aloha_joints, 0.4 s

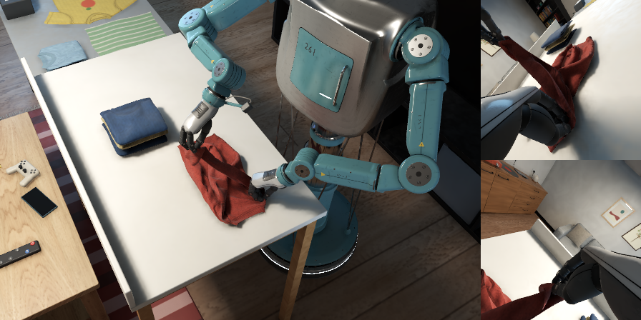R joints 63 25 -71 106 23 -90 73, 516 -77 191, 10 -1 -99, 99 -6 10, 0, tips 15 43 123, 21 55 125, 5 54 124. L joints 43 39 -77 104 37 -44 19, 395 80 15, 0 -1 -100, -63 78 0, 0, tips 17 -43 122, 22 -56 125, 5 -50 122. Torso joints 419. Base. Camera 1027 643 1171, -45 -47 -76, -75 66 3
[0.747, 0.674, -1.350, 1.807, 0.637, -0.764, 0.332, 0.00, 0.017, -0.043, 0.122, 0.022, -0.056, 0.125, 0.005, -0.050, 0.122, 1.091, 0.432, -1.247, 1.846, 0.396, -1.568, 1.273, 0.00, 0.015, 0.043, 0.123, 0.021, 0.055, 0.125, 0.005, 0.054, 0.124, 0.419, 0.000, 0.000, 0.000]

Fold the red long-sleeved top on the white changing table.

[0.744, 0.672, -1.353, 1.800, 0.636, -0.761, 0.330, 0.00, 0.020, -0.075, 0.104, 0.019, -0.032, 0.112, 0.004, -0.043, 0.118, 1.060, 0.337, -1.253, 1.636, 0.312, -1.586, 1.398, 0.00, 0.020, 0.077, 0.104, 0.019, 0.029, 0.112, 0.005, 0.044, 0.118, 0.420, 0.000, 0.000, 0.000]
